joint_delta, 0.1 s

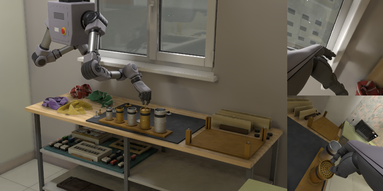R joints -43 32 125 -13 -86 103, 207 -470 188, 0 0 -100, 18 -98 0, 0, tips 15 37 124, 21 58 125, 5 45 63, -12 43 56, -28 40 51. L joints -22 24 139 155 72 -163, 380 337 285, 21 55 -81, -94 -10 -31, 96, tips 15 12 123, 26 -105 124, 5 -106 125, -16 -106 122, -40 -102 103. Torso joints 646. Base. Camera -1422 -2331 970, 63 72 -28, 76 -65 1

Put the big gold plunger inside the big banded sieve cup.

R515468462478530483501t503510497i499489496m500500500r500500500l500500500 B500500500
